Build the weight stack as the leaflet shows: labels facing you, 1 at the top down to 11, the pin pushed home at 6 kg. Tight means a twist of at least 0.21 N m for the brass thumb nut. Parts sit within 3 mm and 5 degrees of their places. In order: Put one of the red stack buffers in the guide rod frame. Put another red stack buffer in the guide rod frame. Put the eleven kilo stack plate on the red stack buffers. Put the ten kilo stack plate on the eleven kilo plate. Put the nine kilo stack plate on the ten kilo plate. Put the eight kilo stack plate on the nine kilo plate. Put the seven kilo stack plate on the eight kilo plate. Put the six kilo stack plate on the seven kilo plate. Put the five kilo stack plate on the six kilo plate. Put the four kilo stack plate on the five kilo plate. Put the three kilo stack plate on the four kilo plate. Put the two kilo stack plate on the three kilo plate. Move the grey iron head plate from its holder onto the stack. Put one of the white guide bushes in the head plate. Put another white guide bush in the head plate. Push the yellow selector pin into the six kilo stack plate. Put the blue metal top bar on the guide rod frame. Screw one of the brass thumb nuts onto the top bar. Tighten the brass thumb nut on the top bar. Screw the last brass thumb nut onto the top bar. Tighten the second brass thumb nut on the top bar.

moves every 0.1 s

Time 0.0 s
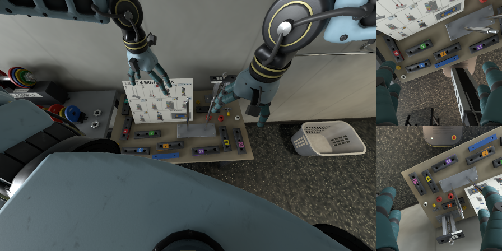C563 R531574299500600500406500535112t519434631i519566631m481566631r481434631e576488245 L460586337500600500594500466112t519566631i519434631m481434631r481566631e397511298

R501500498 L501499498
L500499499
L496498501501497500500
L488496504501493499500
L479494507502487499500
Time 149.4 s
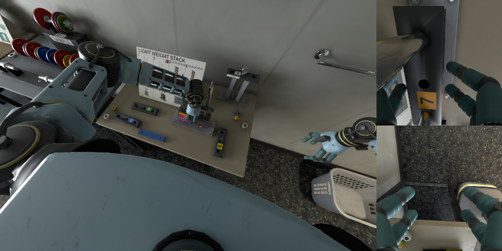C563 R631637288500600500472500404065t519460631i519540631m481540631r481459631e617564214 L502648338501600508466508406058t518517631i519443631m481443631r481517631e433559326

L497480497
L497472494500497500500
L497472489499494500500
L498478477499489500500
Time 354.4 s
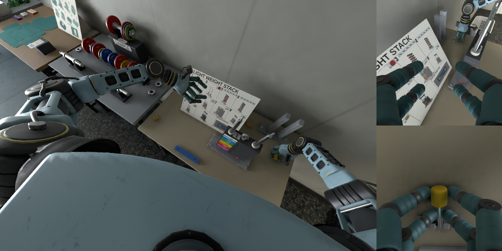C563 R630691294500600500417500556020t519481631i519518632m481512631r481490632e600590240 L510610345585551492491500400042t519529631i519471631m481471631r481529631e400572307

Rt500506498i500489496m500492496r500510495
Rt500518492i500472486m500475485r500526484
Rt500528485i500459472m500462471r500539470
Rt500530483i500457469m500460468r500541466
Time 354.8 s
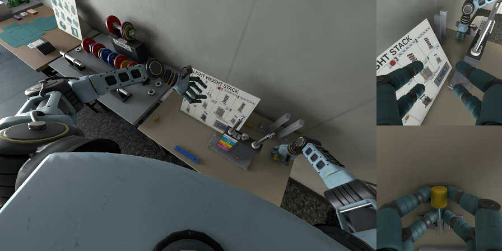C563 R630691294500600500417500556015t519484630i519515631m481509630r481493630e600590240 L510610345585551492491500400042t519529631i519471631m481471631r481529631e399572307

hold
Rt500528484i500458469
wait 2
R499491499
R499483499
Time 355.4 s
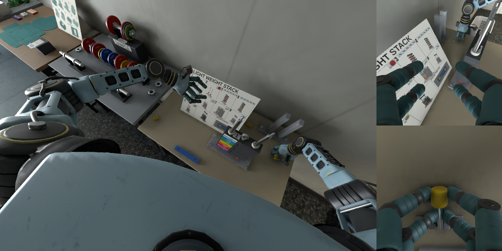C563 R630691294500600500417500556014t519485629i519515631m481509630r481493630e600589239 L510610345585551492491500400042t519529631i519471631m481471631r481529631e399572307

R498474497
R496469494
R488470486e523480471
R478473477499500501500
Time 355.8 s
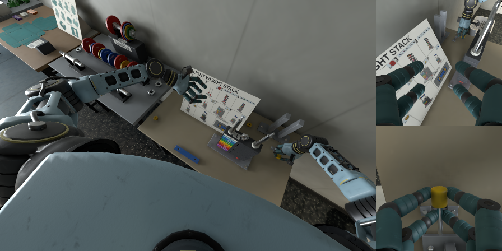C563 R629682292501600501417500556014t519485629i519515631m481509630r481493630e607585231 L510610345585551492491500400042t519529631i519471631m481471631r481529631e399572307

R465477467
R455479461
R446481459499501501500
R441484459
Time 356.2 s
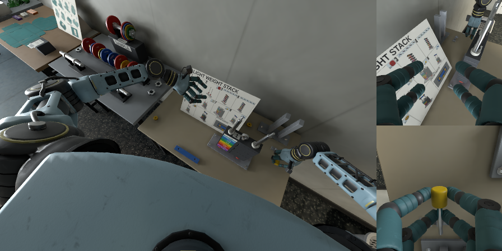C563 R616675281501600500417501556014t519485629i519515631m481509630r481493630e613577218 L510610345585551492491500400042t519529631i519471631m481471631r481529631e399572307

R436486462
R434487467499501502500
R431487473
R429487478
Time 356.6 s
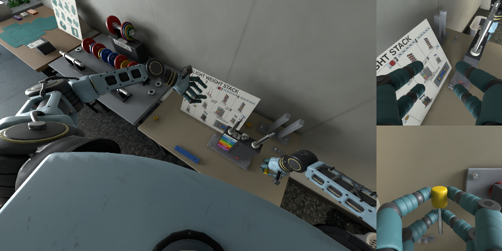C563 R595670270500600499418501557014t519485629i519515631m481509630r481493630e615572210 L510610346585551492491500400042t519529631i519471631m481471631r481529631e400572307

R427488486499501502500
R427488493
R428488502498501501500
R429488511
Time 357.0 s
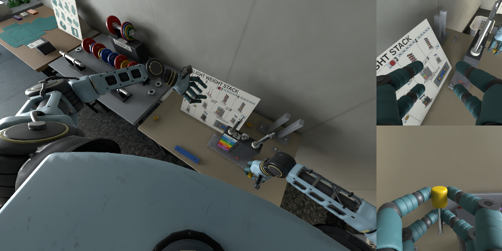C563 R571666267499600498418500558014t519485629i519515631m481509630r481493630e612578212 L510610346585551492491500400042t519529631i519471631m481471631r481529631e400572307

R432488522499501501500e476539537
R437489531499501501500i500457468e473537543
R452491535499501502500
R468493534
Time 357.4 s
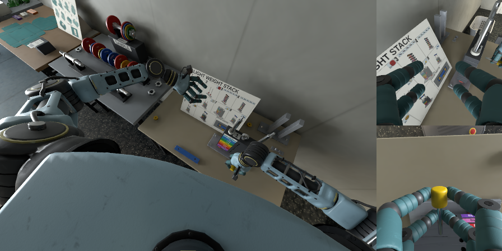C563 R551663276498600496419501558014t519485629i519515631m481509630r481493630e604590225 L510610346585551492491500400042t519529631i519471631m481471631r481529631e400572307

R486495528
R499497521500501501500
R504499512
R504499506
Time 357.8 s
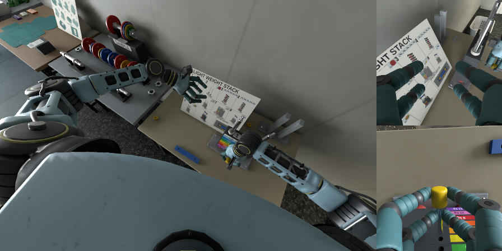C563 R548662284497600496419500559014t519485629i519515631m481509630r481493630e601593231 L510610345585551492491500400042t519529631i519471631m481471631r481529631e400572307

hold
hold
hold
hold
R501501499501500499500
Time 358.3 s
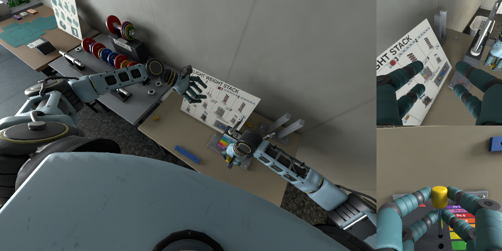C563 R548661285497600496419500559014t519485629i519515631m481509630r481493630e601593231 L510610346585551492491500400042t519529631i519471631m481471631r481529631e400572307

R502502501
R503502502
R504501504
R505500505
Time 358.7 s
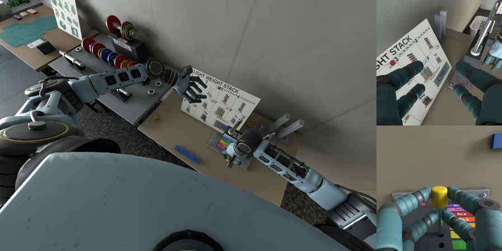C563 R549662286498600497419500559014t519485629i519515631m481509630r481493630e601593232 L510610346585551492491500400042t519529631i519471631m481471631r481529631e400572307

R505499506
R504499505
hold
hold
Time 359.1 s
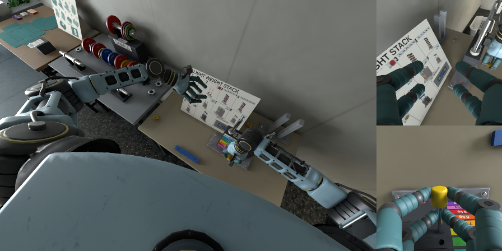C563 R550662287498600496419500559014t519485629i519515631m481509630r481493630e601593233 L510610346585551492491500400042t519529631i519471631m481471631r481529631e400572308

hold
R504500505
R506500507
R506499508
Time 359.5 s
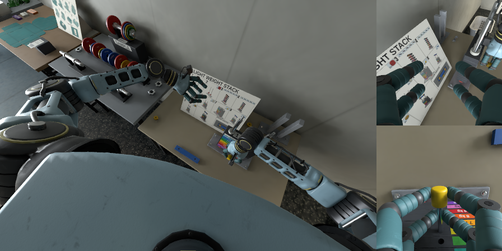C563 R551662288497600496419500559014t519485629i519515631m481509630r481493630e601593233 L510610346585551492491500400042t519529631i519471631m481471631r481529631e400572308

hold
hold
Rt500527485i500457467m500463470r500537468
R504495504502500499500t500528484i500458468m500463469r500538467
hold
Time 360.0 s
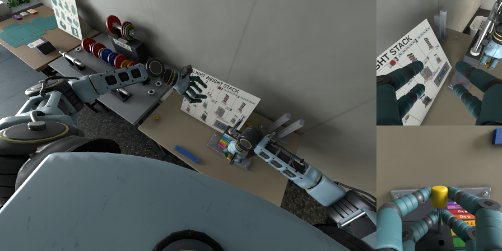C563 R551663288497600495419501559014t519485629i519515631m481507630r481495630e600593233 L510610346585551492491500400042t519529631i519471631m481471631r481529631e400572308

Rt500515494i500475488m500479487r500522487
Rt499500500i500499500m500499500r500499500
Rt500498500i500502500m500502500r500498500
Rt500496500i500504500m500504500r500496500
Rt500493500i500506499m500512499r500488499
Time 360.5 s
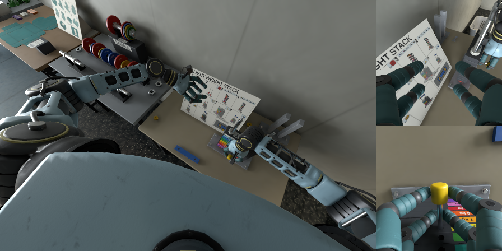C563 R552662289498600496419500559020t519482630i519518631m481511631r481491631e601592233 L510610346585551492491500400042t519529631i519471631m481471631r481529631e400572307

Rt500491501i500507500m500514500r500484500
Rt499495501i500504500m500511500
R499500498t500500501m500505500r500493500
R495500492m500501500r500498500
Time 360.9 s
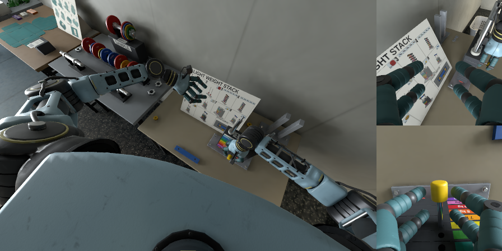C563 R552662289498600496419500559032t519475631i519523631m481523631r481477631e601592233 L510610345585551492491500400042t519529631i519471631m481471631r481529631e400572307

R487500480
R479500469
R475500462
R478499466
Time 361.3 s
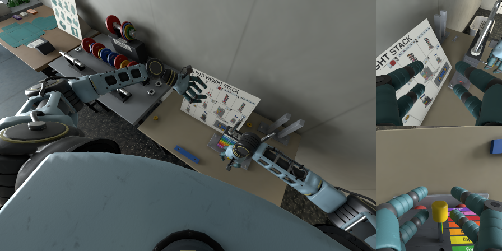C563 R546662281498600497419500559030t519477631i519523631m481523631r481477631e600593230 L510610345585551492491500400042t519529631i519471631m481471631r481529631e400572307

R486499478
hold
R498500497
hold
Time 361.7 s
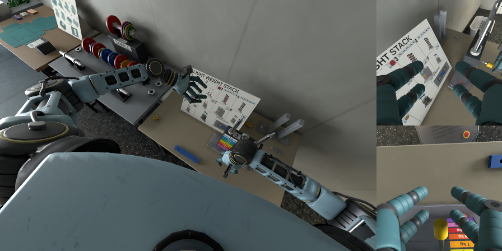C563 R543662276498600497419500559030t519477631i519523631m481523631r481477631e600594228 L510610346585551492491500400042t519529631i519471631m481471631r481529631e400572307

hold
Rt500504500i500496500m500496500r500504500
hold
Rt500505500i500496500r500504500
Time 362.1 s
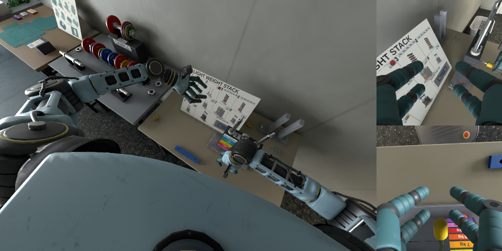C563 R543662276498600496419500559025t519480631i519521631m481521631r481479631e600594228 L510610346585551492491500400042t519529631i519471631m481471631r481529631e400572307

Rt500504500i500496500m500496500r500504500
Rt500504500i500496500r500504500
Rt500504500i500496500m500496500r500504500
Rt500504500i500496500m500496500r500504500
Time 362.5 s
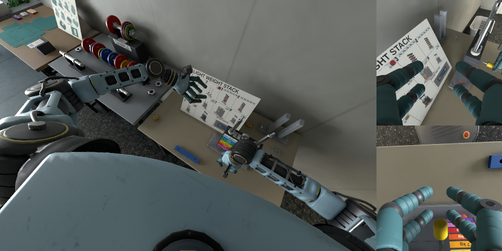C563 R543662276498600496419500559016t519485631i519517631m481517631r481483631e600594228 L510610346585551492491500400042t519529631i519471631m481471631r481529631e400572307

Rt500504500i500496500r500504500
Rt500504500i500496500m500496500r500504500
Rt499504500i500496500r500504500
Rt499505500i500496500m500496500r500504500
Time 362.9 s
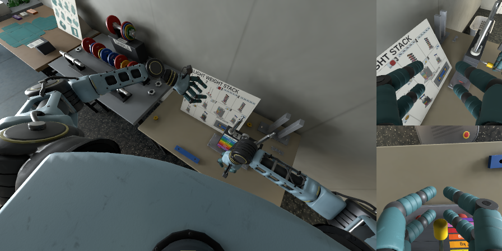C563 R543662276498600496419500559007t519489631i519513631m481513631r481488631e600594228 L510610346585551492491500400042t519529631i519471631m481471631r481529631e400572307

Rt500505500i500496500m500496500r500504500
Rt500505500i500498500r500504500
Ri500501500m500496500r500498500
R501500500
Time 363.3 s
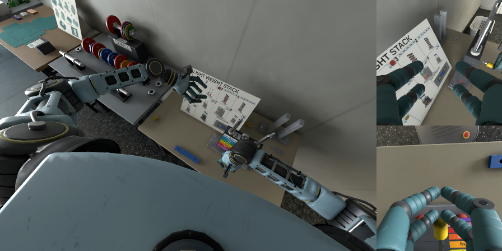C563 R543662276498600496419500559000t519495631i519510631m481509631r481491631e600594228 L510610346585551492491500400042t519529631i519471631m481471631r481529631e400572307

R507501509i500502500m500496500
R514501519m500496500
R518501526t500503498i500494498m500496498r500505498
R522501531t500513493i500480490m500482490r500520490
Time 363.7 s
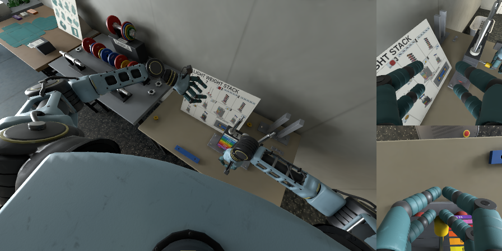C563 R545663280497600496419500559000t519496631i519511631m481507631r481487631e601594230 L510610346586551493491500400042t519529631i519471631m481471631r481529631e400572308

R522501530t500522486i500466478m500468477r500535478
R520501526t500524484i500464474m500465472r500538473
R515500519t500517489i500473482m500477483r500528482
R510499512t500510494i500481489m500485490r500518490
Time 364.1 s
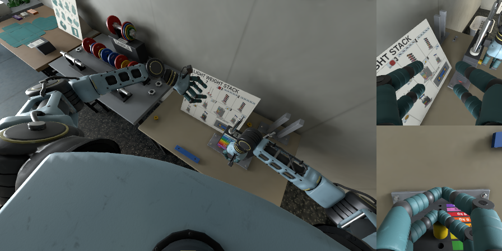C563 R550663288497600496419500559000t519498629i519508630m481502628r481493629e600593233 L510610346585551492491500400042t519529631i519471631m481471631r481529631e400572308

Rt500504497i500491495m500494496r500508495
Rt500497501i500501500m500504501r500499500
Rt500498500r500498500
hold
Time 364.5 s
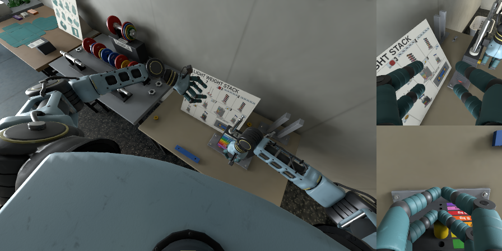C563 R551663288498600496419500559000t519495630i519509630m481504629r481491630e601593234 L510610346586551493491500400042t519529631i519471631m481471631r481529631e401572309

R502499503t500497500i500502500m500505501r500498500
R497498496t500487502i500510501m500514502r500490501
R491498488501499500500t500477501i500519501m500524502r500482501
R484497479500495500500t500476501i500520501m500526502r500480501
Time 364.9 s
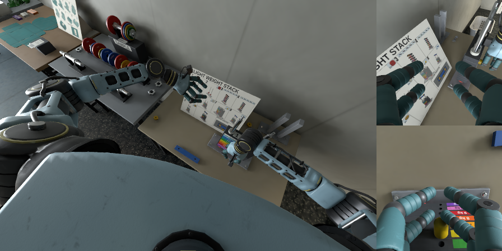C563 R549663286498600497419500559017t519484631i519517631m481514630r481483631e600593232 L510610346585551492491500400042t519529631i519471631m481471631r481529631e400572308

R476500474500487500500t500484500m500519501r500486501
R468505476501475500500t500493500m500509500r500493500
R458513486501464501500t500499500i500503500m500503500
R449520499501455501500
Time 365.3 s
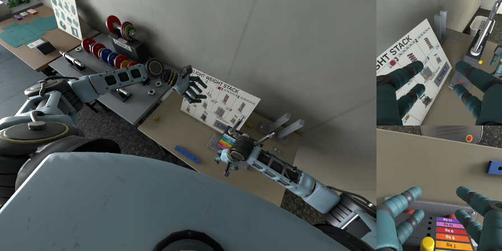C563 R540664279498600497408500538046t519469631i519531631m481531631r481469631e598595232 L510610346585551493491500400042t519529631i519471631m481471631r481529631e400572308

R441524511500450501500
R435526519501448501500i500499500
R431525524501448501500t500501500m500499500r500501500
R430524527502448501500
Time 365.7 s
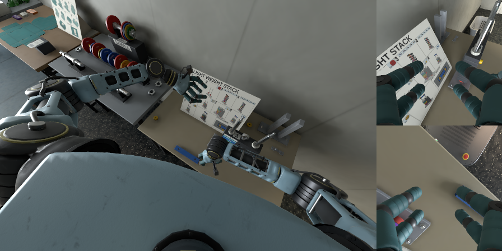C563 R519673284500600496402499482046t519469631i519531631m481531631r481469631e583601246 L510610345585551492491500400042t519529631i519471631m481471631r481529631e400572307

R431520528502449501500
R435517528503449501500
R446512523503454501500
R463507516503461501500
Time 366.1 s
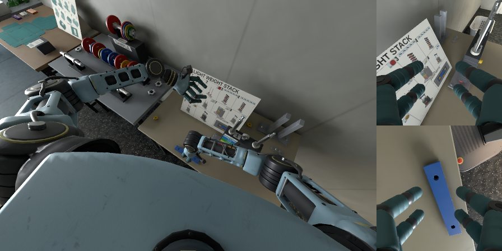C563 R498679293501600498428499431045t519470631i519530631m481530631r481470631e562600259 L510610345585551492491500400042t519529631i519471631m481471631r481529631e400572307

R480503509502473501500
hold
R498500501501494501500
hold
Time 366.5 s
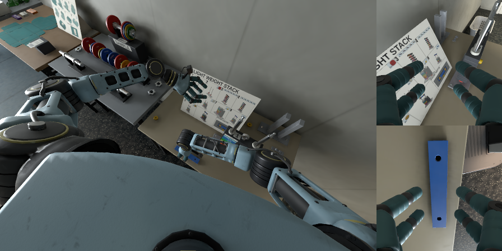C563 R493680296500600500446500416045t519470631i519530631m481530631r481470631e556599262 L510610345585551492491500400042t519529631i519471631m481471631r481529631e400572307

hold
hold
R500507499
R501515499
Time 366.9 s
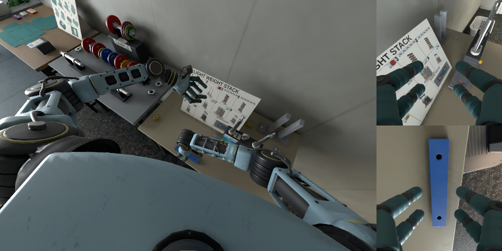C563 R493681296500600500447500415045t519470631i519530631m481530631r481470631e556599262 L510610345585551492491500400042t519529631i519471631m481471631r481529631e400572307

R501520498
R501521498
R501520498
R500517499
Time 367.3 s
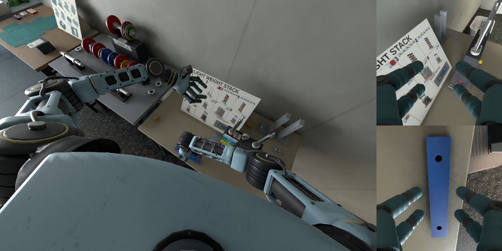C563 R493688296500600500447500415045t519470631i519530631m481530631r481470631e552600261 L510610345585551492491500400042t519529631i519471631m481471631r481529631e400572307

R501512499
hold
hold
hold
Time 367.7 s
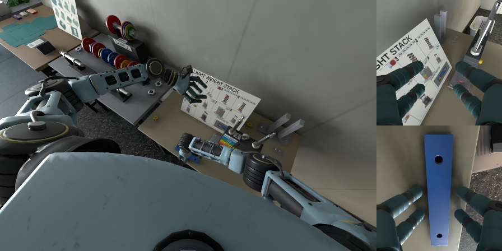C563 R493691296500600500447500415045t519470631i519530631m481530631r481470631e551600260 L510610345585551492491500400042t519529631i519471631m481471631r481529631e400572307

hold
R500499499t500512500i500488500m500488500r500512500
hold
Rt500503499i500495499m500495499r500505499
Rt500513495i500480493m500480493r500520493
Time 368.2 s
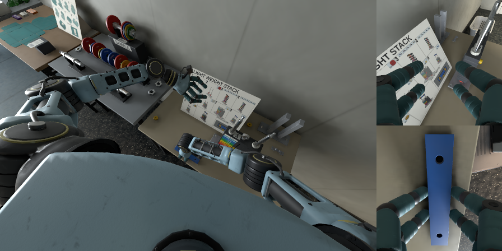C563 R493691296500600500447500415028t519478631i519522632m481522631r481478631e551600260 L510610345585551492491500400042t519529631i519471631m481471631r481529631e400572307

Rt500522490i500466483m500467483r500533483
Rt500530485i500457473m500458473r500543473
Ri500458472m500458472r500542472
Ri500458472
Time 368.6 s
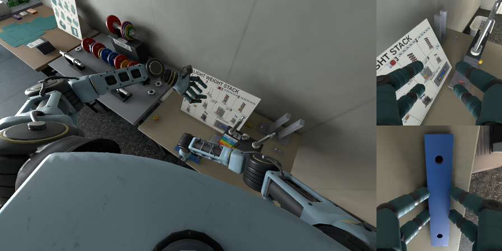C563 R493691296500600500447500415023t519481629i519520630m481520630r481481630e551600260 L510610345585551492491500400042t519529631i519471631m481471631r481529631e400572307

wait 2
R500489499
R501479499
R504470498500501500500e519493508
R509466496e525491508
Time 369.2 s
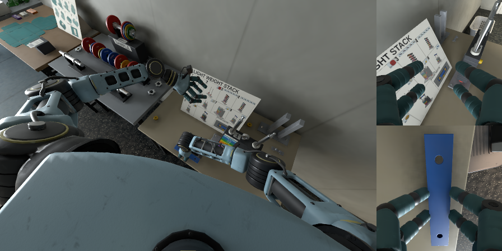C563 R493686296500600500446500416023t519481629i519520630m481520630r481481630e554600261 L510610345585551492491500400042t519529631i519471631m481471631r481529631e400572307

R519460493
R531456490500501500500
R542452487
R548451486
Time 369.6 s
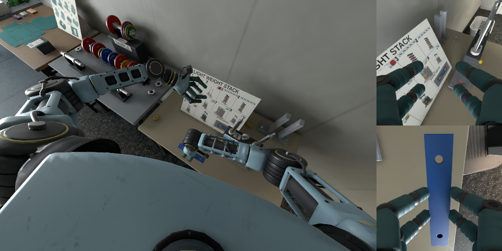C563 R501672293500600501445500416023t519481629i519520630m481520630r481481630e568596262 L510610345586551492491500400042t519529631i519471631m481471631r481529631e400572307

R550450486
R551450487
R550449489
R550448490499501499500
